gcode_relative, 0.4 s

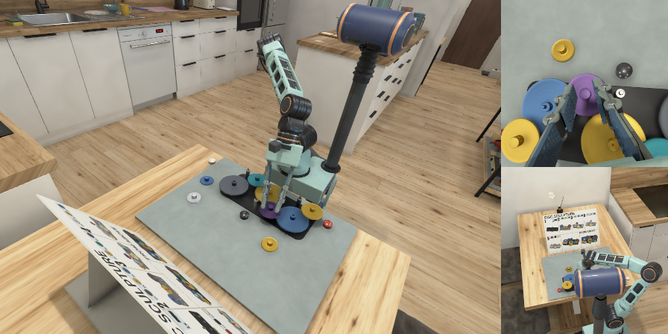R 423 84 831, 49 13 -86, 25 -97 -1, 28. Base. Camera 931 282 1372, -69 -38 -61, -54 84 9

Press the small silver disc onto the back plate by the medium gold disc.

G91 G1 X8.5 Y-22.6 Z32.5 A0.0 B-0.1 C-1.7 S27.5
